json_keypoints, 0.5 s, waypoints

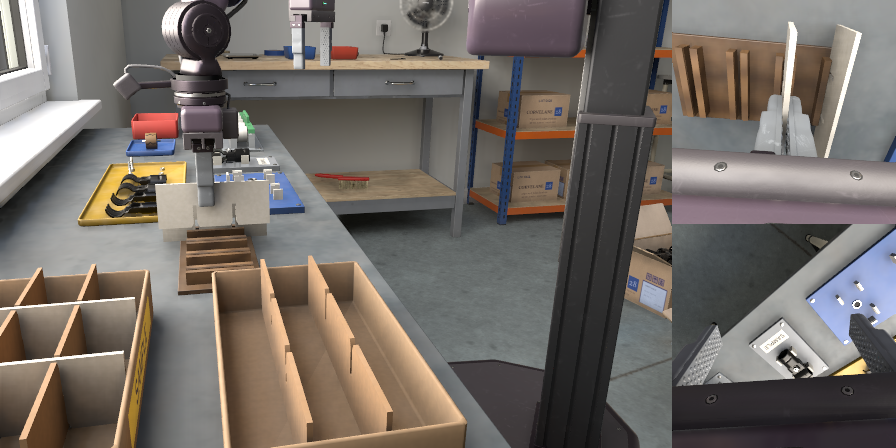R 442 27 232, 0 0 -100, 0 100 0, 110. L 379 495 84, 0 -1 -100, 59 -81 1, 3. Base. Camera -74 1130 298, 37 -88 -31, -92 -39 1
{"right": {"points": [442.7, 27.5, 352.0, 442.5, -37.8, 232.2, 442.4, 92.2, 231.9]}, "left": {"points": [378.5, 495.8, 203.7, 385.7, 485.7, 83.8, 372.0, 504.6, 83.6]}, "base": [0.0, 0.0, 0.000]}

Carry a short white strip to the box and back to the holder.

{"right": {"points": [442.4, 27.2, 352.2, 442.3, -38.0, 232.3, 442.3, 92.0, 232.1]}, "left": {"points": [329.0, 543.1, 250.6, 335.0, 534.2, 130.7, 323.1, 550.7, 130.6]}, "base": [-0.1, -0.1, 0.000]}
